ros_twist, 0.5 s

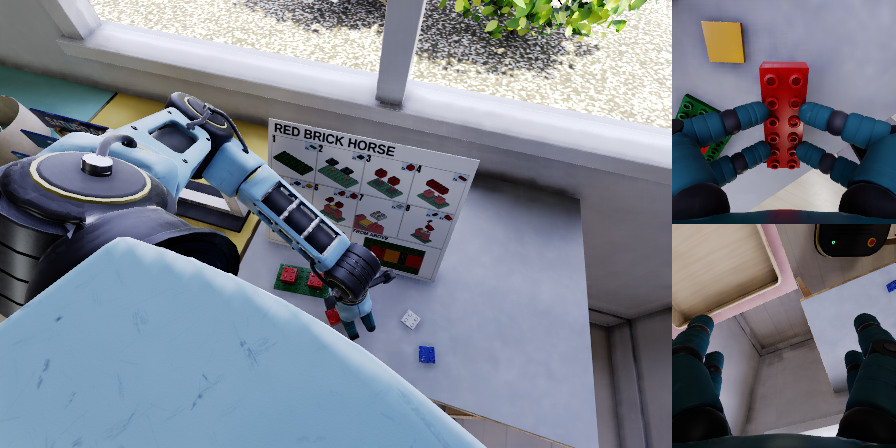R 260 -442 448, 0 0 -100, 0 100 0, 112, tips 19 -66 131, 19 66 131, -19 66 131, -19 -66 131. L 260 139 42, 1 0 -100, -44 -90 0, 20, tips 19 18 109, 19 -18 109, -19 -18 109, -19 18 109. Base. Head 40 60. Camera 103 41 727, 38 32 -87, 64 -77 0

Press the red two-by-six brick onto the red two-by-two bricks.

right_twist: {linear: {x: -0.001, y: 0.002, z: 0.001}, angular: {x: 0.00, y: 0.00, z: 0.00}}
right_gripper: {position: 0.112}
right_thumb: {thumb_x: 0.000, thumb_y: 0.000, thumb_z: 0.000}
right_index: {index_x: 0.000, index_y: 0.000, index_z: 0.000}
right_middle: {middle_x: 0.000, middle_y: 0.000, middle_z: 0.000}
right_ring: {ring_x: 0.000, ring_y: 0.000, ring_z: 0.000}
left_twist: {linear: {x: -0.008, y: 0.199, z: 0.067}, angular: {x: -0.01, y: 0.00, z: -0.94}}
left_gripper: {position: 0.005}
left_thumb: {thumb_x: 0.000, thumb_y: -0.004, thumb_z: -0.004}
left_index: {index_x: 0.000, index_y: 0.006, index_z: -0.004}
left_middle: {middle_x: 0.000, middle_y: 0.006, middle_z: -0.006}
left_ring: {ring_x: 0.000, ring_y: -0.006, ring_z: -0.006}
cmd_vel: {linear: {x: 0.000, y: 0.000}, angular: {z: 0.000}}
head: {pan: 0.00, tilt: 0.00}
